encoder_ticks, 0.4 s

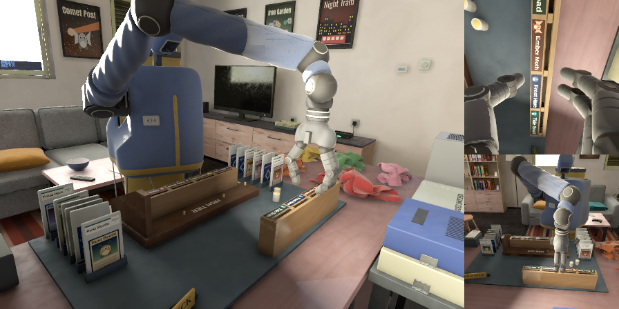R joints 122 -12 -115 72 -69 39 151, 769 290 149, 0 0 -100, 92 40 0, 56, tips 0 -40 177, 15 39 178, -15 39 178. Torso joints 468. Base. Camera 1341 -219 436, -87 40 -28, 41 91 4
3432,1912,737,2867,1261,2489,3764,56,0,-40,177,15,39,178,-15,39,178,468,0,0,2048

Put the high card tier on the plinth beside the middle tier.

3425,1914,738,2873,1264,2480,3768,56,0,-40,177,15,39,178,-15,39,178,468,0,0,2048
